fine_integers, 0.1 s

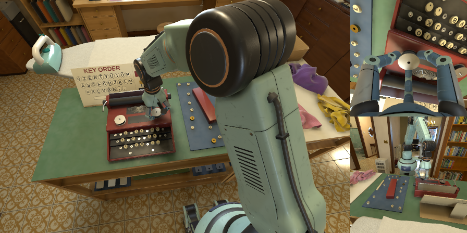R 463 226 934, 0 0 -100, 16 99 0, 42, tips 0 -28 146, 25 15 146, -26 15 146. Base. Head -8 56. Camera 43 200 1515, 55 -8 -83, -14 -99 0
46323,22634,93373,-2534,-31279,34,4220,0,-2843,14633,2507,1460,14644,-2597,1475,14583,0,0,0,-1381,9800

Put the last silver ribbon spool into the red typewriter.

46325,22633,92623,-2536,-31280,33,2723,0,-2083,14369,1624,958,14343,-1753,918,14252,19,0,0,-1379,9781
